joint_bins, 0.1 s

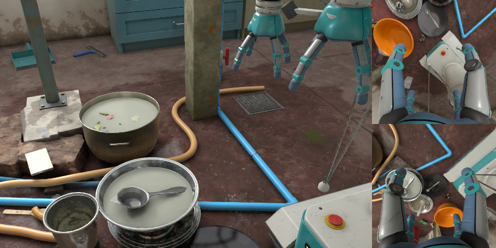R joints 4 67 -25 142 50 -91 -33, 251 -334 547, 0 0 -100, 0 100 0, 126, tips 0 -73 123, 72 0 123, 0 72 123, -72 0 123. L joints 85 10 -75 109 -107 95 24, 285 -53 633, 0 0 -100, 0 -100 0, 126, tips 0 73 123, 73 0 123, 0 -73 123, -73 0 123. Torso joints 201. Camera 692 385 895, -26 -80 -54, -95 32 -1

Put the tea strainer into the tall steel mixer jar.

122 120 139 130 125 120 122 255 128 128 128 128 128 128 128 128 128 128 128 128 131 128 128 129 128 129 130 255 128 128 128 128 128 128 128 128 128 128 128 128 120
